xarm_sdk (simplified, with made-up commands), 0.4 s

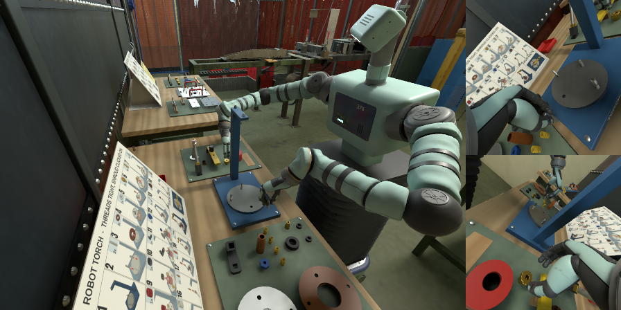R 518 -262 66, 0 0 -100, 33 94 0, 37, tips 13 14 104, 20 64 105, 5 64 105. L 482 108 86, -1 0 -100, -97 25 1, 1, tips 13 -34 104, 21 -46 105, 6 -48 105. Base. Camera 781 569 624, -28 -79 -55, -95 32 1
right.set_servo_cartesian([518.5, -262.4, 66.2, 179.8, -0.1, 160.7])
right.set_gripper_position(391)
right.move_thumb(12.7, 14.4, 104.3)
right.move_index(19.7, 64.1, 105.4)
right.move_middle(5.4, 63.9, 105.2)
left.set_servo_cartesian([482.1, 108.1, 85.7, 179.4, -0.1, -104.7])
left.set_gripper_position(6)
left.move_thumb(12.6, -33.9, 104.2)
left.move_index(20.7, -45.8, 104.8)
left.move_middle(6.0, -48.3, 105.2)
base.move(0.0, 0.0, 0.0)

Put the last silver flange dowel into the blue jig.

right.set_servo_cartesian([518.5, -263.2, 65.9, 179.8, -0.1, 160.8])
right.set_gripper_position(389)
right.move_thumb(12.8, 15.2, 104.6)
right.move_index(19.7, 64.2, 105.4)
right.move_middle(5.4, 63.7, 105.3)
left.set_servo_cartesian([518.0, 57.6, 67.3, 180.0, 0.0, -94.9])
left.set_gripper_position(0)
left.move_thumb(14.2, -47.0, 99.4)
left.move_index(18.3, -40.7, 103.2)
left.move_middle(5.3, -41.5, 102.3)
base.move(0.1, -0.2, 0.0)
